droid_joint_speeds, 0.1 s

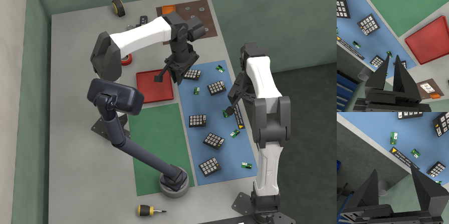R joints 35 19 84 74 91 32, 319 -91 112, 5 1 -100, -6 100 1, 75. L joints 25 5 93 78 86 16, 291 165 146, 3 -9 -100, 16 98 -8, 15. Camera -444 -389 1316, 43 36 -83, 54 -84 -8

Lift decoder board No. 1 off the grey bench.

[0.02, -0.31, 0.42, -0.40, -0.23, -0.96, 0.50, 0.01, -0.13, 0.42, -0.81, -0.38, -0.88, 0.80]
